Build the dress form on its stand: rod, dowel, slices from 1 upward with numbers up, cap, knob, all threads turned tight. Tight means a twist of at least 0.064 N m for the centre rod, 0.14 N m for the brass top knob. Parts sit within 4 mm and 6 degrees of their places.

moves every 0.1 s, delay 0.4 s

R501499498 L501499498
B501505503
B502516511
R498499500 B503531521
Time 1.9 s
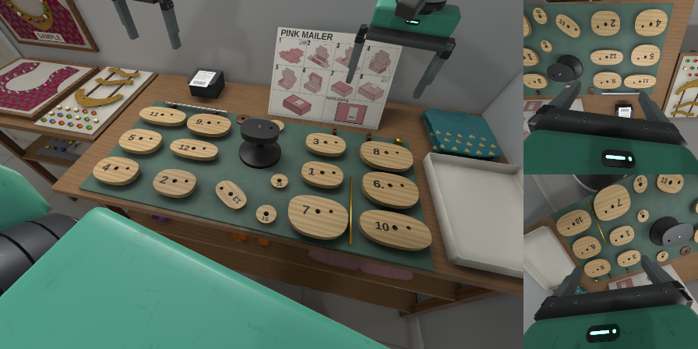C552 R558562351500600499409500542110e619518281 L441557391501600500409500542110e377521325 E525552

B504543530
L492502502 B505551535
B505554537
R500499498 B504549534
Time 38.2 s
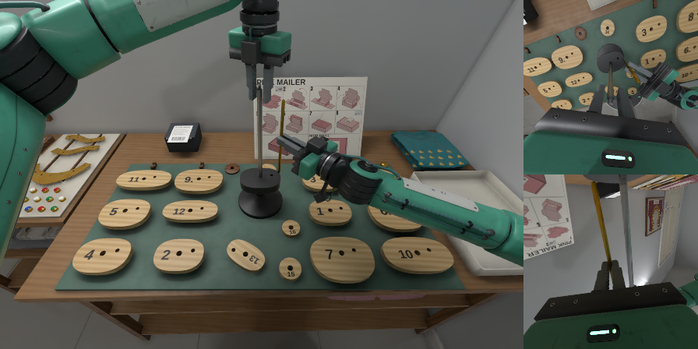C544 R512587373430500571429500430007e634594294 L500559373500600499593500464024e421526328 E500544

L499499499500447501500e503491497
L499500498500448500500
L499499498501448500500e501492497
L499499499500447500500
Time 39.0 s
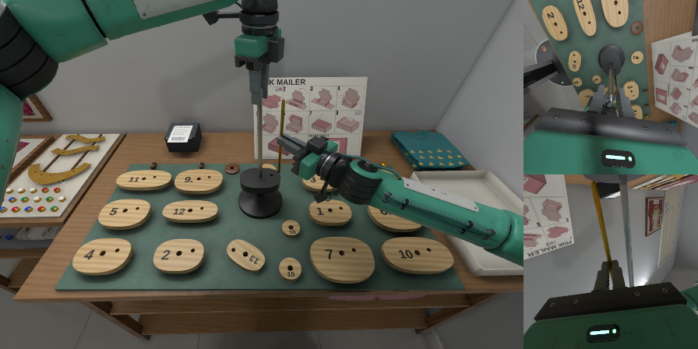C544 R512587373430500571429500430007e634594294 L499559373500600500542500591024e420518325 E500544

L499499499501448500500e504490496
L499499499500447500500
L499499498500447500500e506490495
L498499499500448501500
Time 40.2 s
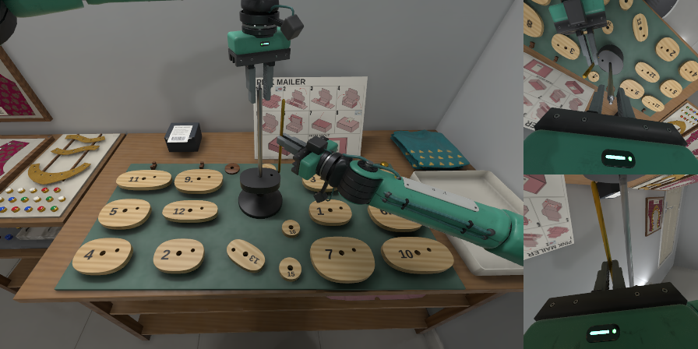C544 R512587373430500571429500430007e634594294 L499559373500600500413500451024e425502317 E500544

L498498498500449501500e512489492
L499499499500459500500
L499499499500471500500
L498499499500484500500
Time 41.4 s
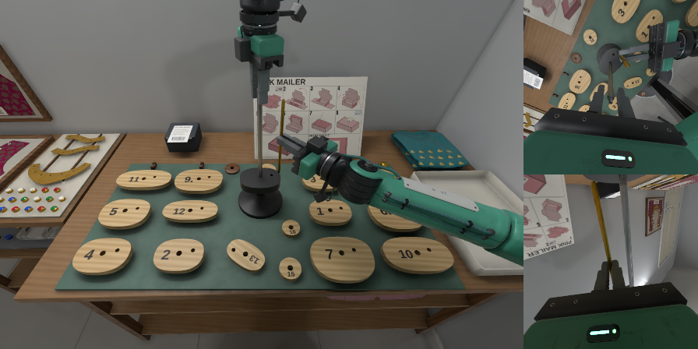C544 R512587373430500571429500430007e634594294 L499558373500600500542500409020e432492309 E500544

L499499498500511500500e501504503
L499499498500524500500
L499499499499537499500e494511510
L499499499499547499500
L499499498499551499500
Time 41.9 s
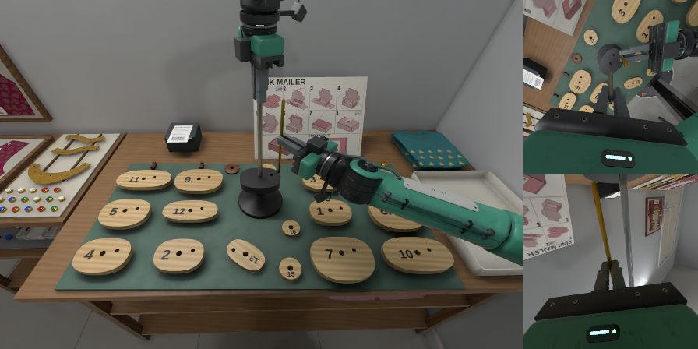C544 R512587373430500571429500430007e634594294 L500558373500600500539500408011e432492309 E500544

L499499498499552499500e492517511
L499499498499551499500
L499499498499552499500e494516511
L499499498499552499500
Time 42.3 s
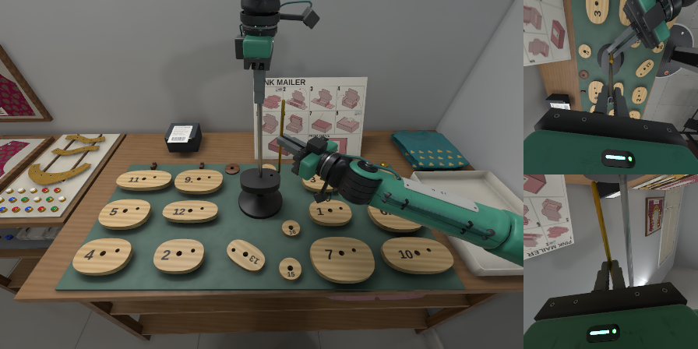C544 R512587373430500571429500430007e634595294 L499559373499600501480500402011e429495312 E500544

L499499498499553500500e496516510
L499499498499552500500
L499499498499551500500e498515509
L498499498499552500500
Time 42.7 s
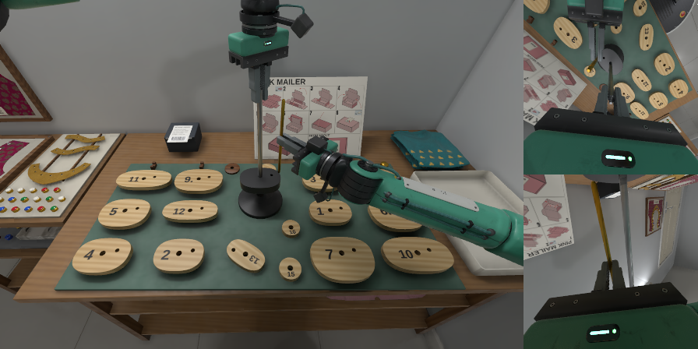C544 R512587373430500571429500430007e634594294 L499559373500600501416500446011e425501316 E500544

L498499498499553500500e499514508
L499499498499552500500
L499499498499552500500e500513507
L498499499499552500500
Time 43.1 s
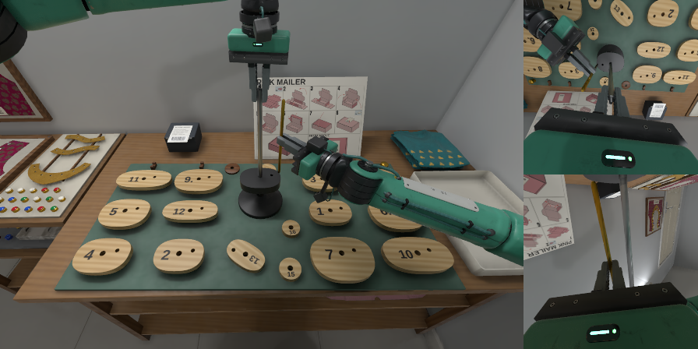C544 R512587373430500571429500430007e634594294 L500559373500600501403500522011e422507319 E500544

L499499498499552500500e500512505
L499499498499551499500
L498499498499552499500e500512505
L498499498499553499500
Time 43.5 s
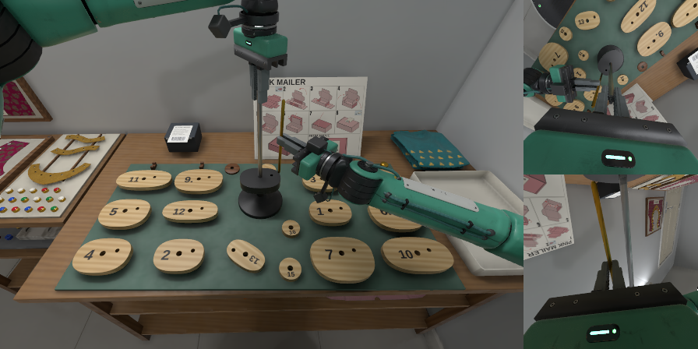C544 R512587373430500571429500430007e634595294 L499559373500600500449500586011e421513322 E500544

L499499498500553499500e500511505
L498499499499552499500
L498499499499552500500e502511505
L498499498499552500500
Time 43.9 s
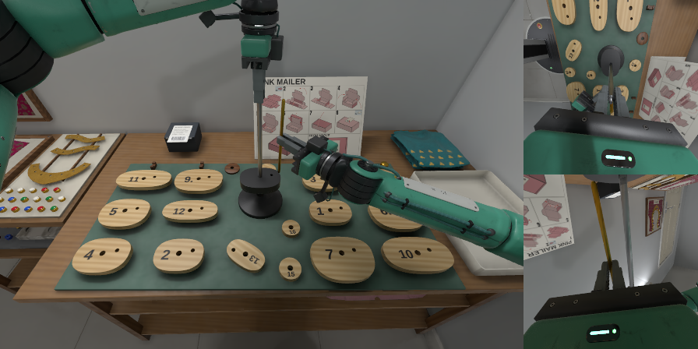C544 R512587373430500571429500430007e634594294 L499558373500600500525500597011e420517324 E500544

L498499498499552500500e502509504
L498499499499552500500
L498499498499552500500e502509503
L498499498499552500500
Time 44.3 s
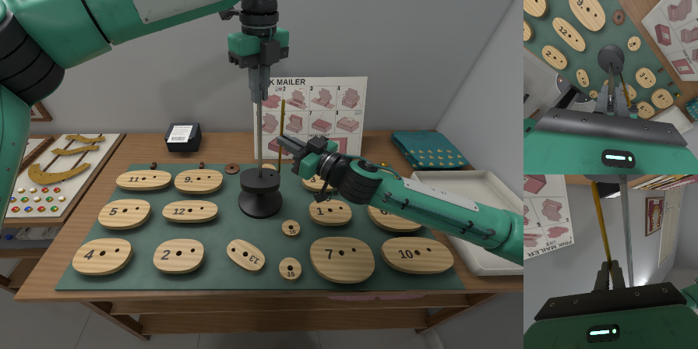C544 R512587373430500571429500430007e634594294 L499559373500600500587500550011e420522326 E500544

L498499499499550500500e503508503
L498499499500541500500
L498499498500529500513
L498499499500516500500
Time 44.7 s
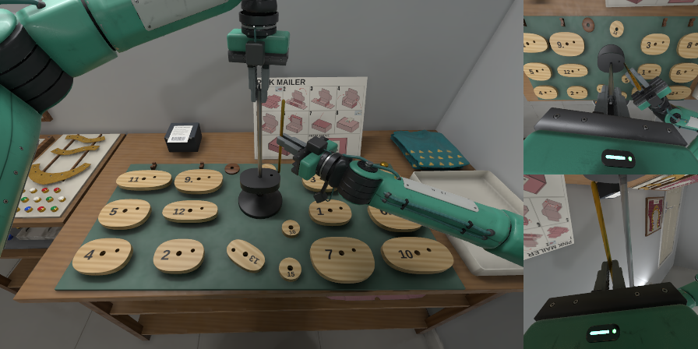C544 R512587373430500571429500430007e634594294 L499559373500600500596500473011e420525328 E500544

hold
hold
hold
hold
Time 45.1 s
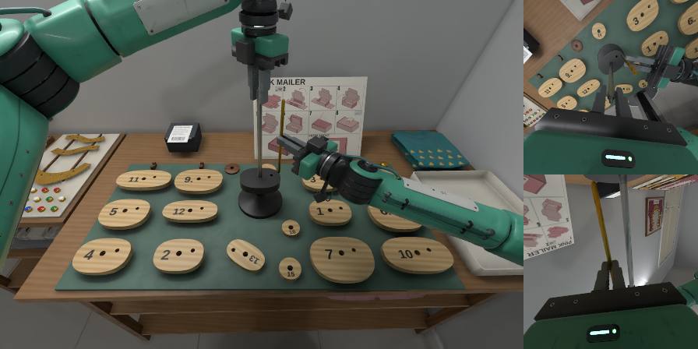C544 R512587373430500571429500430007e634594294 L499559373500600500568500427024e421528329 E500544

hold
L499499498500489500500
L499499498500476500500e501496499
L499499499500463500500
L499499499500454500500e501494498
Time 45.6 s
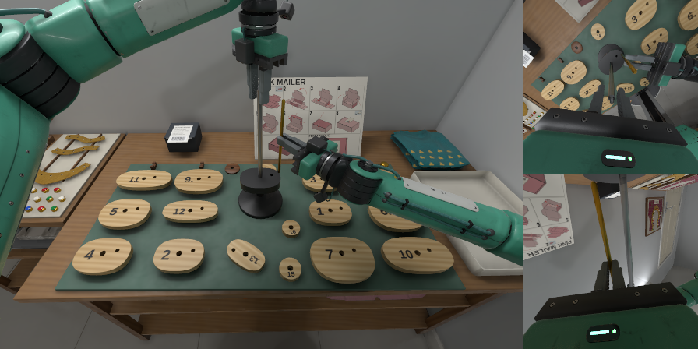C544 R512587373430500571429500430007e634594294 L499559373500600500567500425024e421528329 E500544

L499500498500449500500
L499499498501448500500e500492497
L499499499501448500500
L499498499500447500500
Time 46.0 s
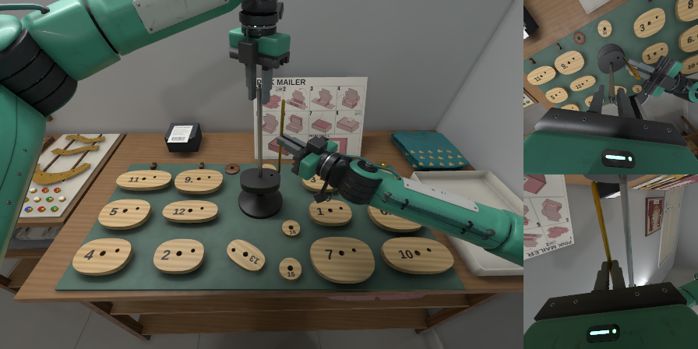C544 R512587373430500571429500430007e634595294 L499559373500600500588500452024e421527328 E500544

L499499499500448500500e501493497
L500499499500448500500
L499499498500448500500e503491497
L499499498500448500500
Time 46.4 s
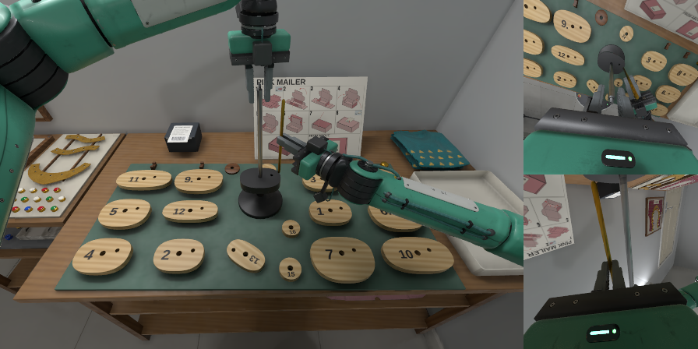C544 R512587373430500571429500430007e634594294 L499559373500600500596500528024e420523327 E500544

L499498499500449501500e504491497
L499499499500448501500
L500499498501448500500e502491496
L499500498500448500500
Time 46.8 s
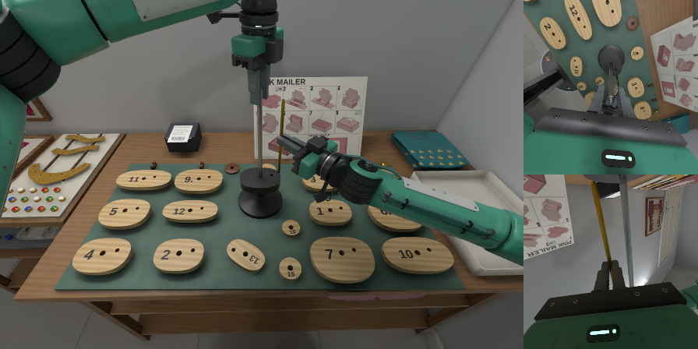C544 R512587373430500571429500430007e634594294 L499559373500600500547500588024e420519325 E500544

L499499499500448500500e504490496
L499499499500448500500
L499499498500448500500e505489495
L499499499500449500500
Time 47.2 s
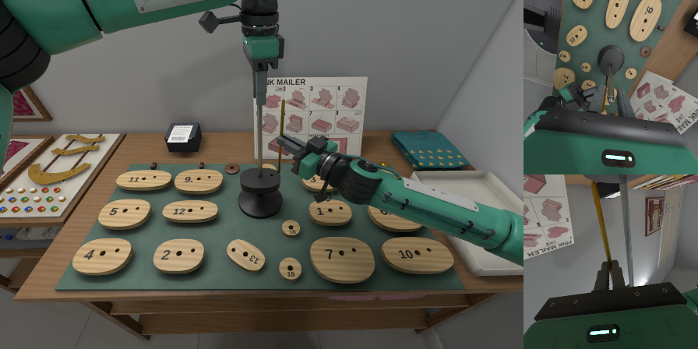C544 R512587373430500571429500430007e634594294 L499559373500600500469500595024e421515323 E500544

L499499499501449501500
L499499498500448501500e506489494
L499499498500448500500
L499499499501448500500e507488494
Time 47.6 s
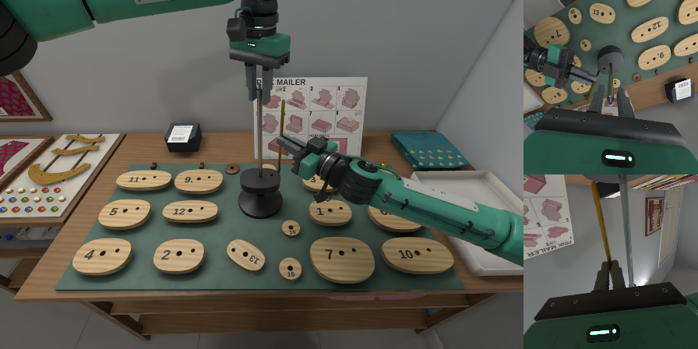C544 R512587373430500571429500430007e634595294 L499559373500600500410500544024e422510321 E500544

L499499499501448500500
L499499498500448500500e509488493
L499499498500449500500
L499498499501449500500
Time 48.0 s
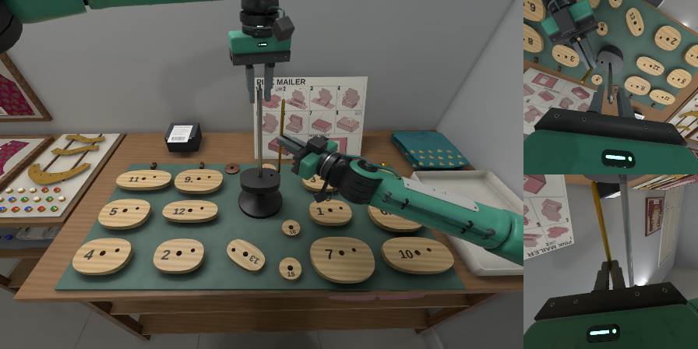C544 R512587373430500571429500430007e634594294 L499559373500600500406500467024e424505318 E500544

L499499499500448500500e511488492
L499499499500450500500
L499499498501459501500
L499499498500470501500
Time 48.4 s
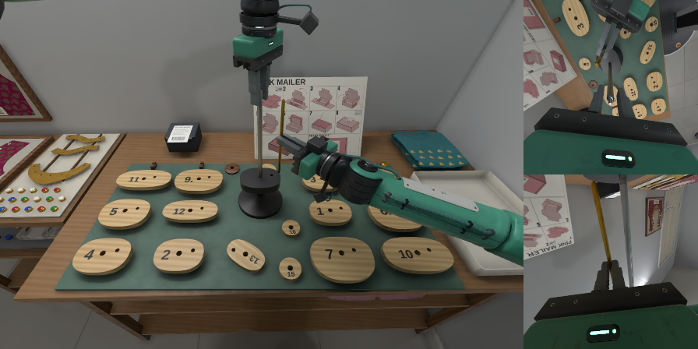C544 R512587373430500571429500430007e634594294 L499559373500600500457500410024e427498314 E500544

L499499499500485500500
R499499499
hold
L499499498500500500476
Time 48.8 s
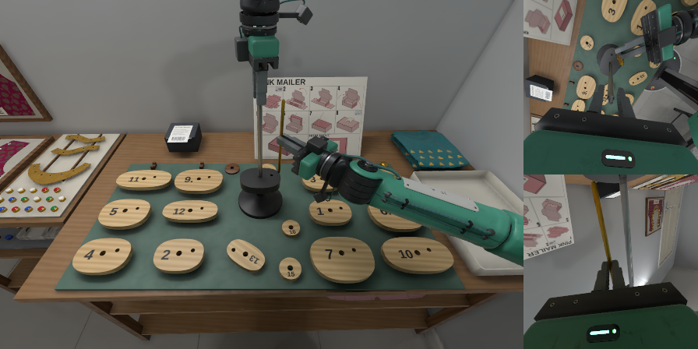C544 R512587373430500571429500430007e634594294 L499559373500600500528500404024e431493311 E500544

hold
L499499499
hold
hold
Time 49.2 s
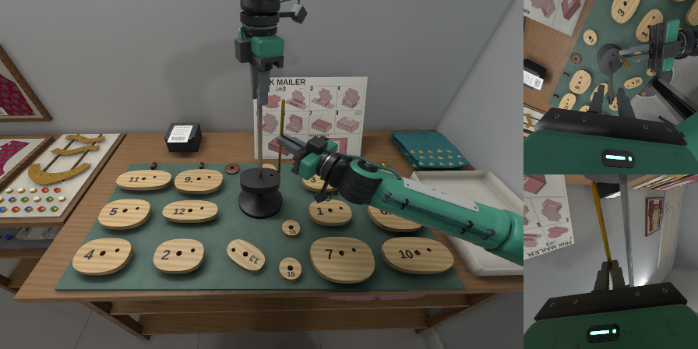C544 R512587373430500571429500430007e634594294 L500559373500600500541500409024e431493310 E500544

hold
L499499498500511499500e500503502
L499499498500524499500
L499499498500537499500
L499499498500547499500e491515512
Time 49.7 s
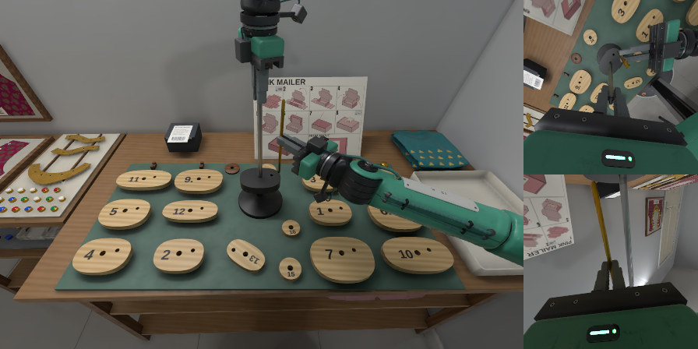C544 R512587373430500571429500430007e634594294 L500559373499600500541500409011e432493310 E500544

L499499498499551499500
L499499498499552499500e492516512
L499499498499551499500
L499499498499551499500e495516511
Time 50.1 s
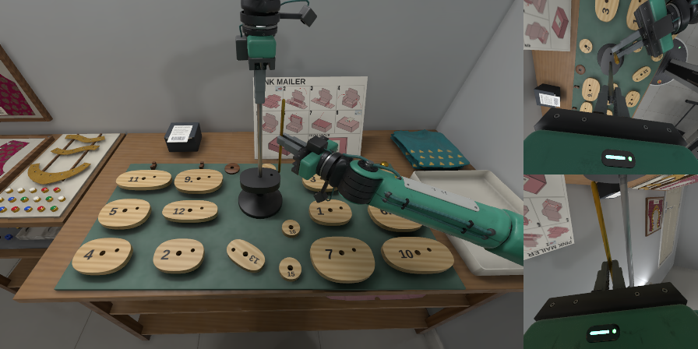C544 R512587373430500571429500430007e634594294 L499559373499600501499501400011e430495311 E500544

L499499498498552499500
L499499498498552500500e497516510
L499499498499552500500
L499499498499552500500e498514508
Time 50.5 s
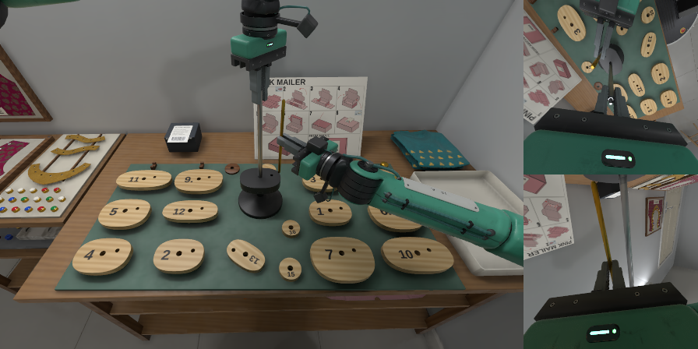C544 R512587373430500571429500430007e634594294 L500559373499600501428500431011e425501316 E500544

L499499499499552500500
L499499498499552500500e499514507
L499499498499552499500
L499499498499552500500e500513507
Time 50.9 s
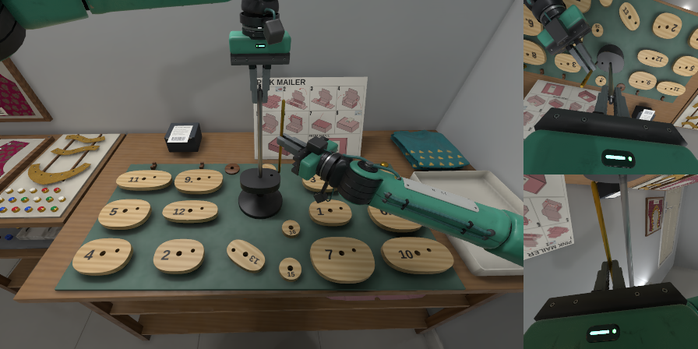C544 R512587373430500571429500430007e634594294 L500559373500600501400500503011e423507319 E500544

L499499498499552500500
L499499498500551499500e500512506
L499499498499552499500
L500499499499552499500e502512506
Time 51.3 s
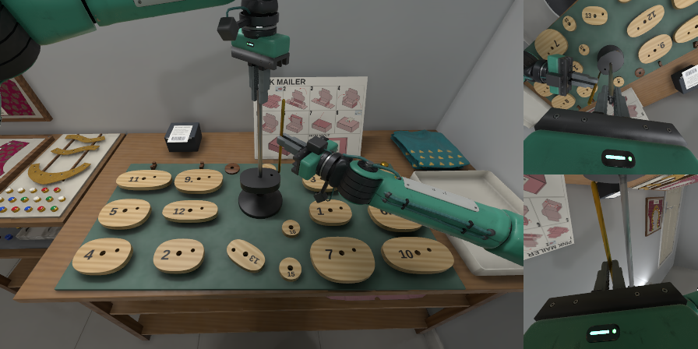C544 R512587373430500571429500430007e634594294 L499559373500600500433500574011e421512322 E500544

L499499498499552499500
L499499498500552499500
L499499498499552499500e501510504
L499499498499552499500
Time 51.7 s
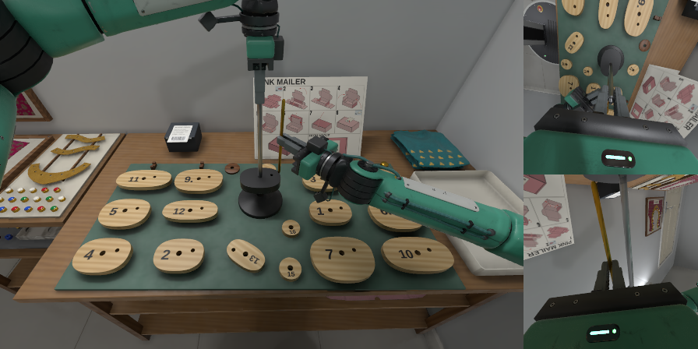C544 R512587373430500571429500430007e634594294 L499559373500600500506500600011e421517324 E500544

L499499498499552500500
L499499499499552500500e503509504
L499499498499552500500
L499499498500552500500e502508503
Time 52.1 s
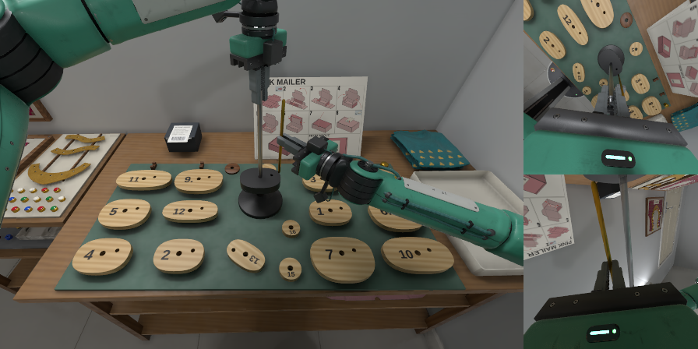C544 R512587373430500571429500430007e634594294 L499559373500600500575500566011e420521326 E500544

L499499498499552500500
L499499498499551500500e503508503
L499499498500541499500
L499499498500529499513
